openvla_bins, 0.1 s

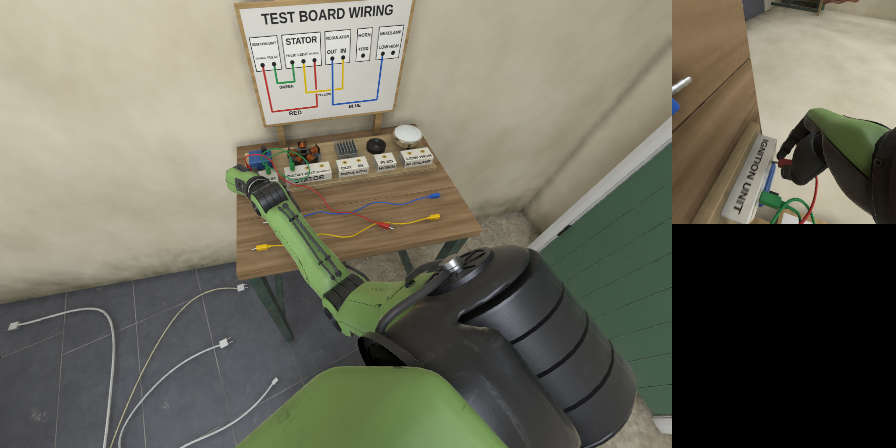R -246 -144 784, 2 -51 86, -100 -5 0, 0, tips 4 37 123, 18 55 126, 7 45 62, -11 43 56. Base. Camera 613, 0 -59 -81

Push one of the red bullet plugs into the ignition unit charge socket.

128 128 128 128 128 128 1 128 128 128 128 128 128 128 128 128 128 128 128 128 128 128
